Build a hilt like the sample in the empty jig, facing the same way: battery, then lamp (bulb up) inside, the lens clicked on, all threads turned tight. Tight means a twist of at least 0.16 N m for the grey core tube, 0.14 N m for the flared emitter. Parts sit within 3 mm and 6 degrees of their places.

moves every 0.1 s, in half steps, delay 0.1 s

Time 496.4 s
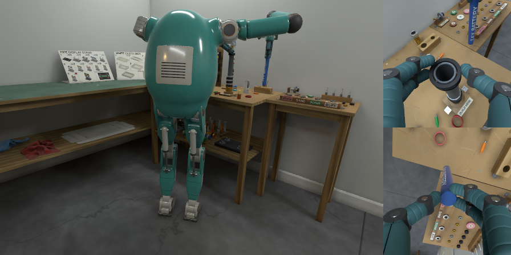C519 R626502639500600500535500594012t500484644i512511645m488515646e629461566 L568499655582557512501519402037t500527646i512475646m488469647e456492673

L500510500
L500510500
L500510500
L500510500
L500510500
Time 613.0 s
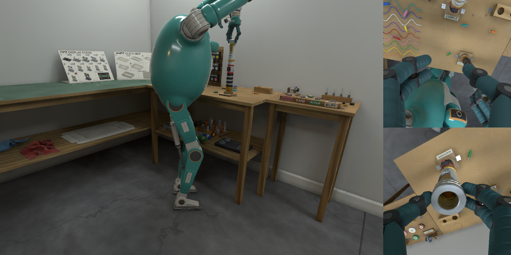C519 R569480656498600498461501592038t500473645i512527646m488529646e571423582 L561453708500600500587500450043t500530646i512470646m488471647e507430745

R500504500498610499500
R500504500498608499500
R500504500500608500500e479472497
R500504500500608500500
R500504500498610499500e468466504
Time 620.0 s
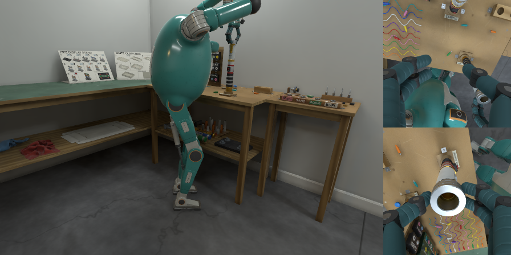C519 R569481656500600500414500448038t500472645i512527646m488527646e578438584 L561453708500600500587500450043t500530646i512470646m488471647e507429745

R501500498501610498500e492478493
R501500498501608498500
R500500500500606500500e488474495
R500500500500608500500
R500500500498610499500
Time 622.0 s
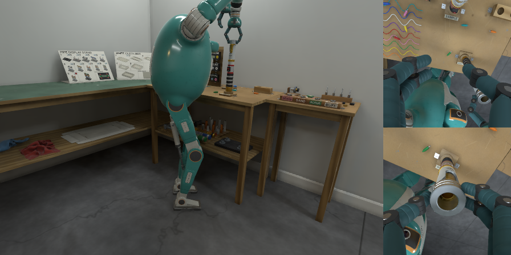C519 R569481656500600500596500471038t500472645i512527647m488527646e559411583 L561453708500600500587500450043t500530646i512470646m488471647e507430745

R502500501500608500500e497498500
R500498500498606499500
R500500500498608499500
R502500501501606498500e467476514
R502498501501592498500
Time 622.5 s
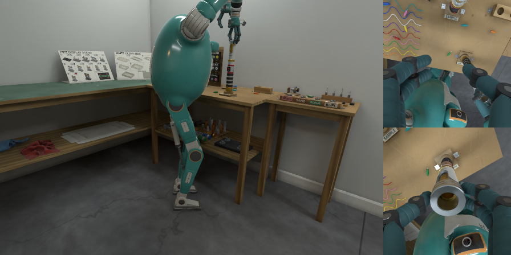C519 R569481656500600500528500404038t500472645i512527647m488527646e556408585 L561453708500600500587500450043t500530646i512470646m488471647e507429745

R500498500500576500500t500513496i500490497m500490497e445470524 Le500500500
R500498500500548500500t500505499i500497499m500497499e442472527
R502498501501522498500t500499500i500501500m500501500
R502498501500506500500t500498500i500502500m500502500
R501498498500496500500t500497500i500503500m500503500
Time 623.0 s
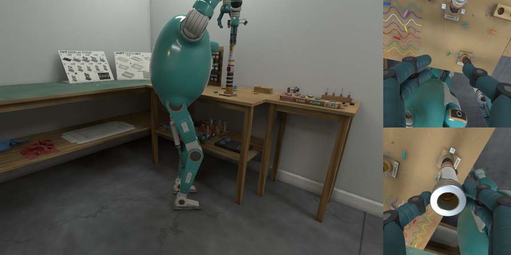C519 R569481656500600500480500402041t500470645i512528647m488529647e545402589 L561453708500600500587500450043t500530646i512470646m488471647e507430745

R498500499500466500500t500497500i500503500m500503500e530512484
R497502500500434500500e555526476
R500502500500412500500t500499500
R501502498500398500500i500501500m500501500
R500500500499394502500t500499500i500501500
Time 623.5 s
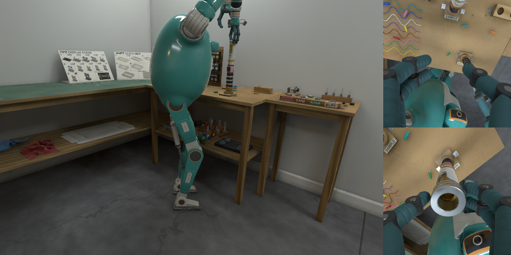C519 R569481656500600500531500405047t500467645i512531647m488532647e553406585 L561453708500600500587500450043t500530646i512470646m488471647e506429744

R500500500499394502500e532526494
R498500499500394500500
R498500499502392501500
R498500499500392503500e529528491
R500502500499392502500
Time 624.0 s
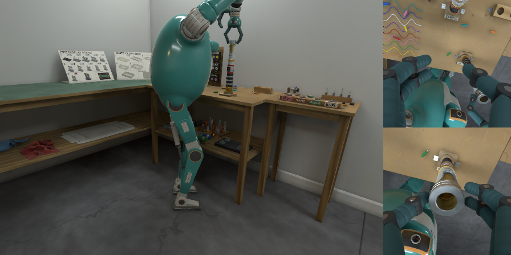C519 R569481656500600500596500473049t500467645i512532647m488532647e563413582 L561453708500600500587500450043t500530646i512470646m488471647e507429745

R500500500500392500500
R500500500500392500500e524528494
R501500498500392500500
R498502499499392502500e520528499
R500502500500392503500
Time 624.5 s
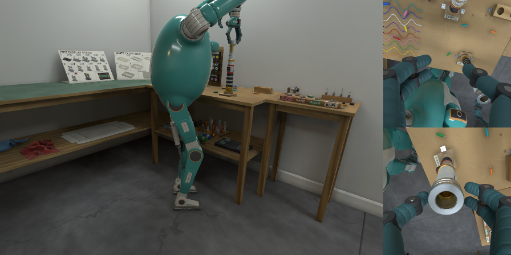C519 R569481656500600500575500566049t500467645i512532647m488532647e569421581 L561453708500600500587500450043t500530646i512470646m488471647e507429745

R500500500502392501500e516524500
R500500500500392500500
R500500500500392500500e507514504
R502502501499394502500
R503500500500394500500e510520504
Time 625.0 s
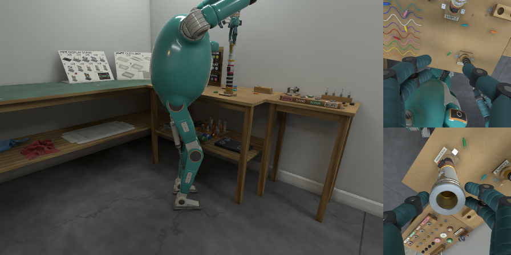C519 R569481656500600500485500599049t500467645i512532647m488532647e573428581 L561453708500600500587500450043t500530646i512470646m488471647e507429744

R500500500500392500500
R500500500500392500500
R499502502499392502500e510522506
R502500501499392502500
R502500501500392500500
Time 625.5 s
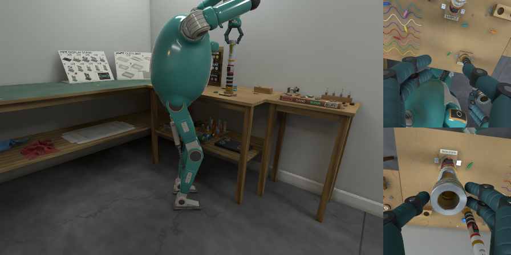C519 R569481656500600500409500542049t500467645i512532647m488532647e576434583 L561453708500600500587500450043t500530646i512470646m488471647e507429745

R499498502502392501500e505518504
R497500500502392501500
R499500502500392500500
R500502500499392502500e502506504
R502500501500392500500e498492499
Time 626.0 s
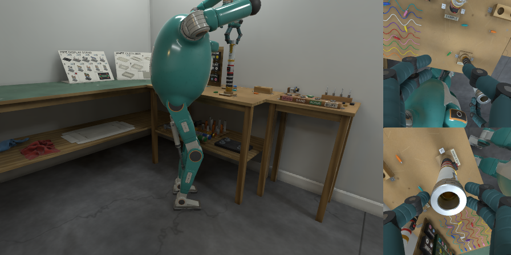C519 R569481656500600500415500447049t500467645i512532647m488532647e578440584 L561453708500600500587500450043t500530646i512470646m488471647e507429745

R500498500500392500500
R497500500500396500500
R499500502502406501500e505514504
R500502500500424500500t500504500i500496500m500496500
R500500500500452500500t500505500i500495500m500495500
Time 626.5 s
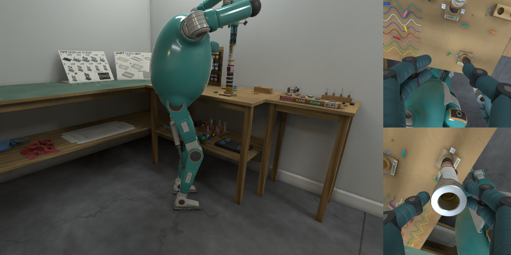C519 R569481656500600500491500400049t500467645i512532647m488532647e579441585 L561453708500600500587500450043t500530646i512470646m488471647e507430745

R499500502500478500500i500495500m500495500
R500500500t500505500i500495500m500499500
Rt500499500i500498500
Rt500506499i500495499m500495499
Rt500513496i500490497m500489497
R500500500500504500500t500518494i500487496m500485496
R500500500500532500500i500487496
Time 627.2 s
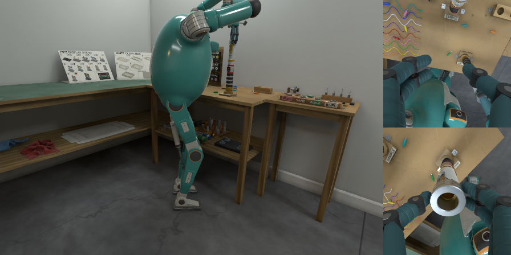C519 R569481656500600500507500400040t500471645i512527647m488529647e579442585 L561453708500600500587500450043t500530646i512470646m488471647e507430745

R500500500500564500500t500517495i500487497
R500500500500588500500m500485497e494480495
R502498501500600500500
R503498500500606500500
R501500498500608500500e494480495
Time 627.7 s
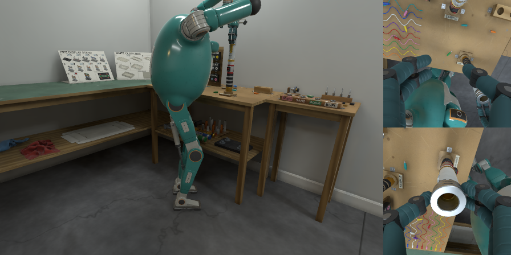C519 R569481656500600500450500414038t500472645i512527646m488528647e578439584 L561453708500600500587500450043t500530646i512470646m488471647e507429745

R501500498498606499500
R500500500500608497500
R500500500500606497500e491476495
R500500500500606500500
R501500498500608500500e490474494
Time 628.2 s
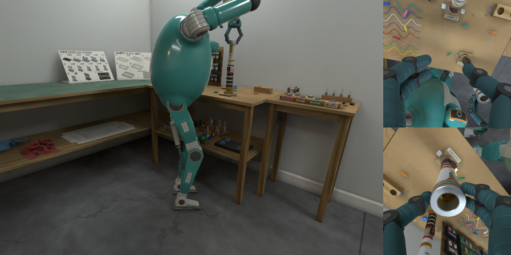C519 R569481656500600500400500494038t500472645i512527646m488528647e576434583 L561453708500600500587500450043t500530646i512470646m488471647e507429744

R501500498498608499500
R500500500498606499500
R500500500500606497500e486472495
R500500500500608497500
R498500499500606500500e483470498
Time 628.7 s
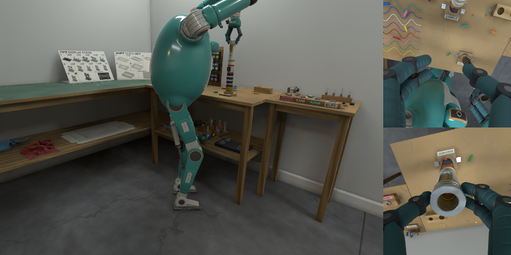C519 R569481656500600500440500580038t500472645i512526646m488528647e573427582 L561453708500600500587500450043t500530646i512470646m488471647e507429745

R498500499500606500500
R500500500498606499500
R500500500498606499500e477470502
R500500500498606499500
R500500500500608500500
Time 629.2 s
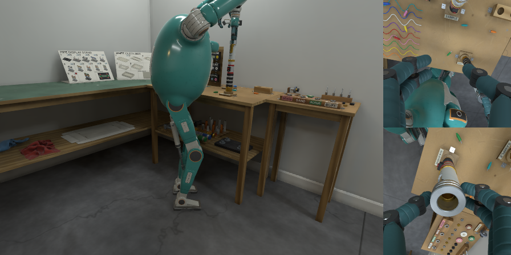C519 R569482656500600500532500595038t500472645i512526646m488528647e568420581 L561453708500600500587500450043t500530646i512470646m488471647e507430745

R500498500500608500500e473470503
R500498500498606499500
R499500502498606499500
R499500502500606500500e469472508
R500498500501606498500e481482507
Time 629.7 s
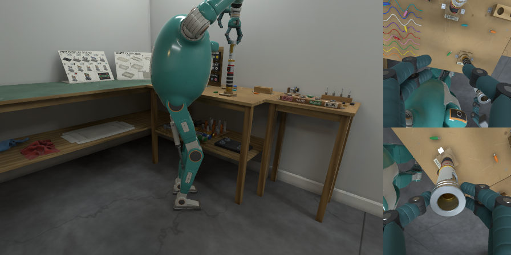C519 R569482656500600500597500526038t500472645i512526646m488528647e562413583 L561453708500600500587500450043t500530646i512470646m488471647e507429745

R500498500500596500500e493494502
R500498500500584500500e504504501
R502500501500566500500
R500500500500550500500e500500500
R500498500500544500500e503502497
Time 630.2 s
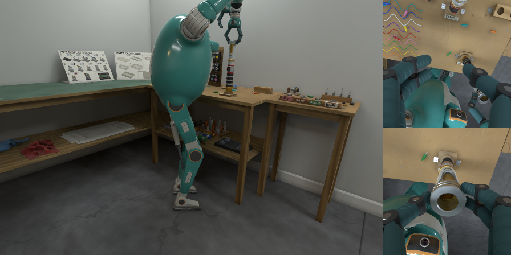C519 R569482656500600500585500447038t500472645i512526646m488528647e559411583 L561453708500600500587500450043t500530646i512470646m488471647e507430745

R500498500500542500500
R502498501500542500500
R500500500500494500500
hold
hold
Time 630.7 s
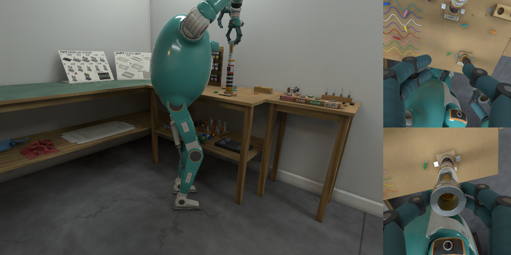C519 R569482656500600500568500427038t500472645i512526647m488528647e559411584 L561453708500600500587500450043t500530646i512470646m488471647e506429744

hold
hold
R500500500500516500500
R500500500500534500500e486488504
R500500500500542500500
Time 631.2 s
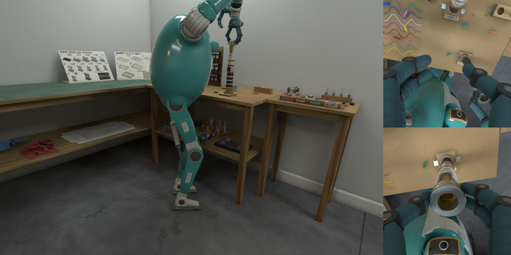C519 R569482656500600500566500425038t500472645i512526647m488528647e560411583 L561453708500600500587500450043t500530646i512470646m488471647e506429744

R500500500500540500500
R500500500500526500500
hold
L500500500
hold
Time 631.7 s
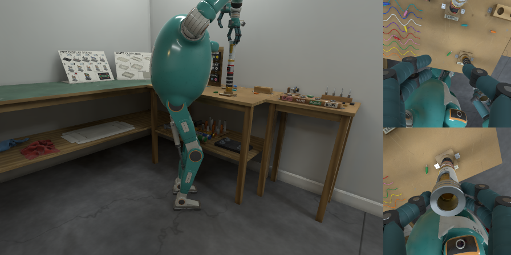C519 R569482656500600500547500412038t500472645i512526646m488528647e557409584 L561453708500600500587500450043t500530646i512470646m488471647e507429745

E500502
E495518
E488545
E481571
E478580
E482565
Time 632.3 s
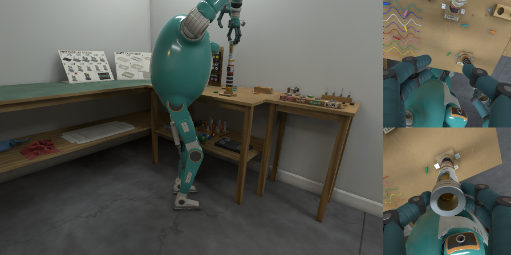C519 R569482656500600500548500412038t500472645i512526646m488528647e557409584 L561453708500600500587500450043t500530646i512470646m488471647e507429745

hold
hold
hold
hold
hold
hold
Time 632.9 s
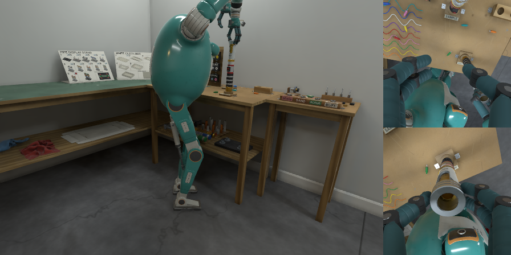C519 R569482656500600500548500412038t500472645i512526646m488528647e557409584 L561453708500600500587500450043t500530646i512470646m488471647e507429745

hold
E503493
E510474
E518453
E520447
E515460
hold
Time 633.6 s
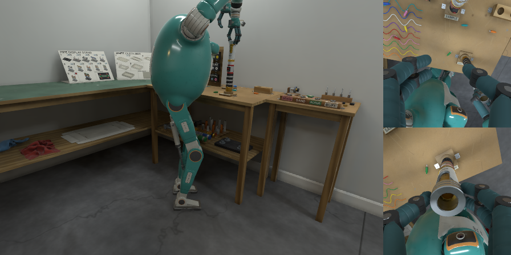C519 R569482656500600500548500412038t500472645i512526646m488528647e557409584 L561453708500600500587500450043t500530646i512470646m488471647e507429745

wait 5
Rt500513497i500491498m500489497
Rt500504499i500497499m500496499
Rt500499500i500501500m500501500
Rt500498500i500502500m500502500
Rt500497500i500503500m500503500
Rt500496500i500504500m500504500
Rt500496500i500505500
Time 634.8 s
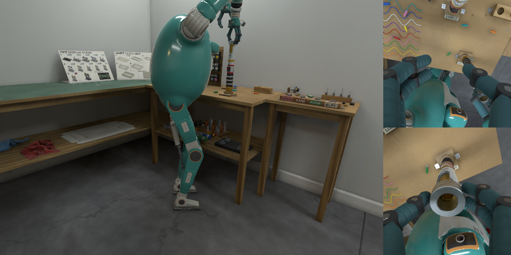C519 R569482656500600500547500412043t500469645i512528647m488530647e557409584 L561453708500600500587500450043t500530646i512470646m488471647e507429745

Rt500498500i500504500
Rt500499500
hold
R500496500
R500476500
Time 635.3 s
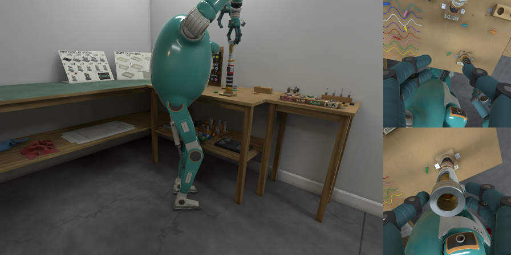C519 R569482656500600500547500412050t500466645i512533647m488533647e557409584 L561453708500600500587500450043t500530646i512470646m488471647e507429745

R500456500
R500448494500498500500
R499452489500494500500t500496500i500504500m500504500
R500460479500484500500t500495500i500505500m500505500
R499472470500476500500
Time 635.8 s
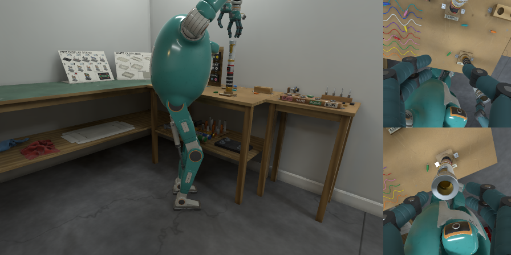C519 R569471655500600500550500413054t500464645i512535647m488535647e555406582 L561453708500600500587500450043t500530646i512470646m488471647e507429745

R500482466500468500500
R500486469500464500500
R498490472499462502500
R498490475499462502500
R499492476500464500500
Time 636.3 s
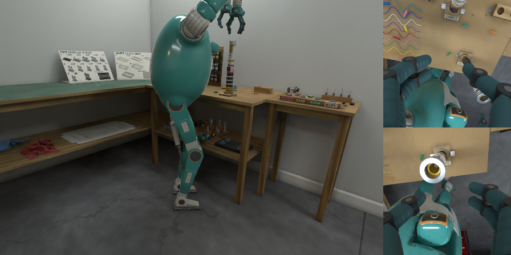C519 R569466646500600500574500433060t500461645i512538647m488538647e558406573 L561453708500600500587500450043t500530646i512470646m488471647e507429745

R499494476500464500500
R499494476500464500500
R498494475500462500500
R499492476500462500500e508504478
R499494476499464502500e507504477
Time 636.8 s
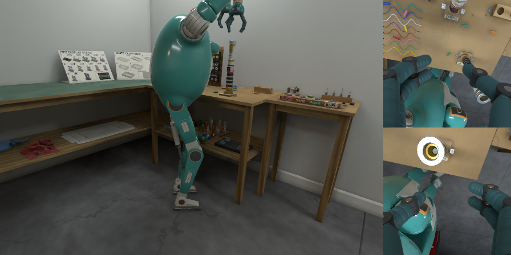C519 R568464640500600500593500462060t500461645i512538647m488538647e561407566 L561453708500600500587500450043t500530646i512470646m488471647e507429745

R499494476499464502500e508506478
R498494475500464500500e508506475
R499494476500464500500e505504473
R499494476500464500500e511510478
R498494475500462500500e508508475
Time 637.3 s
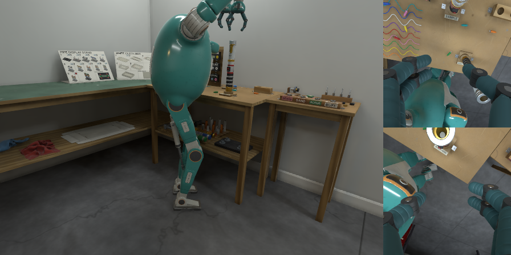C519 R568463633500600500600500495060t500461645i512538647m488538647e563408560 L561453708500600500587500450043t500530646i512470646m488471647e506429744

R501494474500462500500e509510477
R498492475500464500500e507508477
R498496475499464502500e508510478
R499492476500462500500
R499494476500462500500
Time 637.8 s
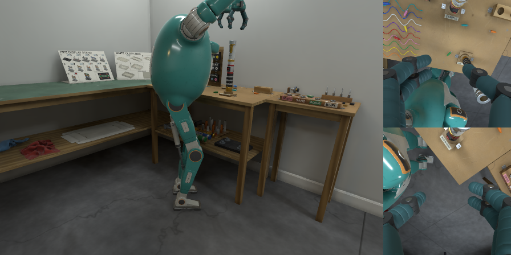C519 R568461626500600500595500530060t500461645i512538647m488538647e565411553 L561453708500600500587500450043t500530646i512470646m488471647e506429744

R499494476499464502500
R499492476499464502500
R499494476500464500500
R498494475500464500500
R499494473500464500500
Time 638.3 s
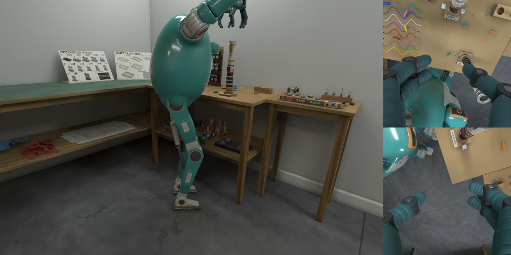C519 R568459620500600500580500560060t500461645i512538647m488538647e567414547 L561453708500600500587500450043t500530646i512470646m488471647e506429744

R499494476500462500500
R499494476500462500500
R499494476499464502500e500506479
R498492475499464502500
R498494475500462500500
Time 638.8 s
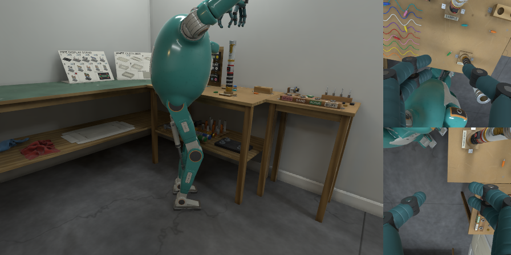C519 R568457613500600500555500583060t500461645i512538647m488538647e568417541 L561453708500600500587500450043t500530646i512470646m488471647e506429744

R499494476500462500500
R501494474500464500500
R499494473500464500500
R498492472500464500500
R499490467499464502500
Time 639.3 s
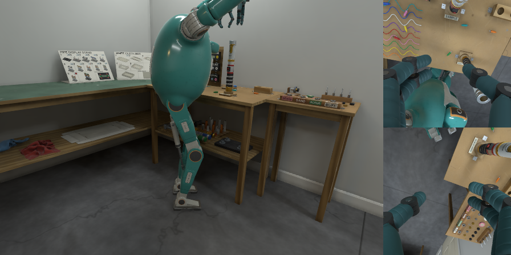C519 R567456606501600500523499597060t500461645i512538647m488538647e569420536 L561453708500600500587500450043t500530646i512470646m488471647e506429744

R498490462499466502500e487500468
R500490460500476500500e475490461
R498490465500486500500e477492465
R498494477
hold
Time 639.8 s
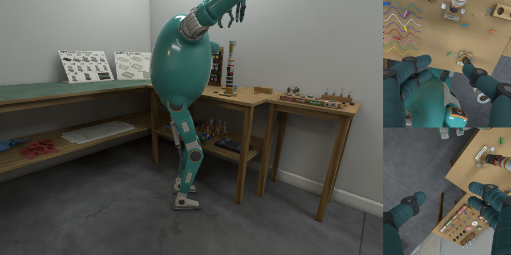C519 R567453597500600500501500600060t500461645i512538647m488538647e566420527 L561453708500600500587500450043t500530646i512470646m488471647e506429744

hold
hold
B501500500
B509503500
B523507499
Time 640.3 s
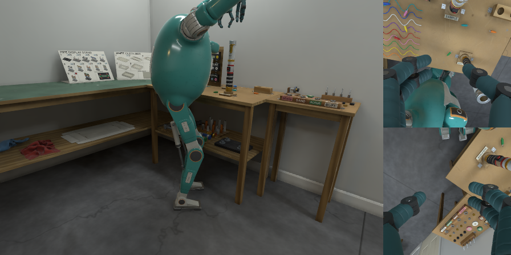C519 R567453596500600500501500600060t500461645i512538647m488538647e565420526 L561453708500600500587500450043t500530646i512470646m488471647e506429744

B536510499
B540511499
B533510499
B517505499
hold
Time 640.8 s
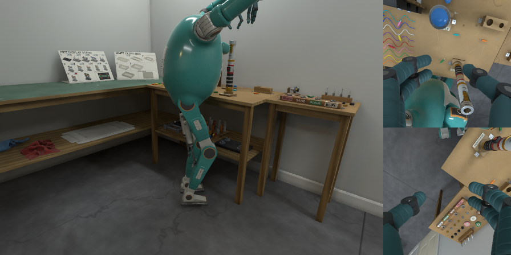C519 R586454604499600500501501600060t500461645i512538647m488538647e581421533 L580454715499600499586500450043t500530646i512470646m488471647e523429751

hold
hold
hold
hold
hold
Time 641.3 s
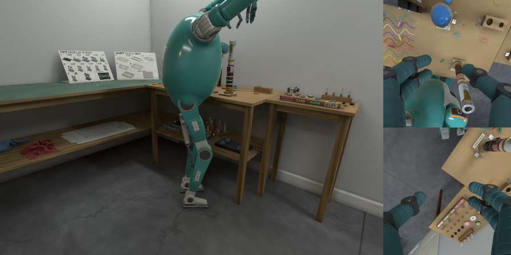C519 R584453603500600500501500600060t500461645i512538647m488538647e581420533 L578453715500600500586500450043t500530646i512470646m488471647e523429751

hold
hold
hold
L517490517
L531476534500502500500e509484489
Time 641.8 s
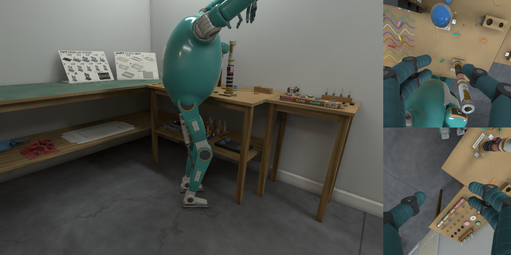C519 R583453603500600500501500600060t500461645i512538647m488538647e581420533 L578453715500600500586500450043t500530646i512470646m488471647e523429751

L546472554500508500500e508474484
L553480571500512500500e510472482
L544508578499516502500e507494495
L525538576499520502500e497516510
L511554577499524502500
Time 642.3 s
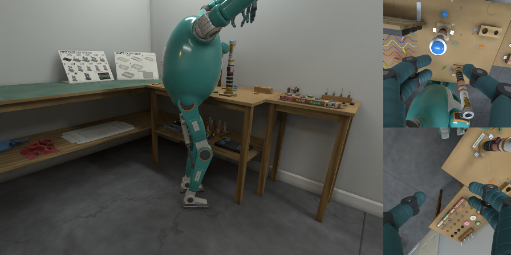C519 R583453603500600500501500600060t500461645i512538647m488538647e581420533 L589450731499600498581500441043t500530646i512470646m488471647e526424748

R499498502 L505546575499524502500
L502538559499520502500
L502532538499516502500
L506554524499518502500
L511584517500524503500
